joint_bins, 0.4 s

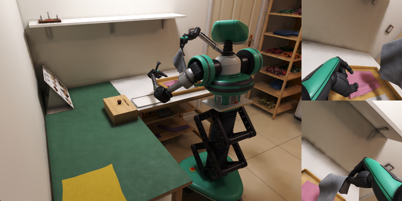R joints 85 18 -50 90 33 -90 43, 630 -33 354, 29 2 -96, 95 10 29, 0, tips 15 41 126, 17 55 127, 6 45 63, -10 43 56, -22 41 51. L joints 38 37 -26 83 90 -46 22, 616 136 124, -1 -88 -48, -100 1 0, 17, tips 15 -24 124, 15 -69 125, 6 -44 74, -10 -40 66, -21 -39 60. Torso joints 246. Base. Camera -952 1008 815, 80 -37 -47, -42 -91 0

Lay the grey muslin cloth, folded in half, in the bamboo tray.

125 131 134 126 143 143 106 0 128 128 128 128 128 128 128 128 128 128 128 128 128 128 128 131 119 130 120 136 125 121 47 128 128 128 128 128 128 128 128 128 128 128 128 128 128 128 128 128 128 128
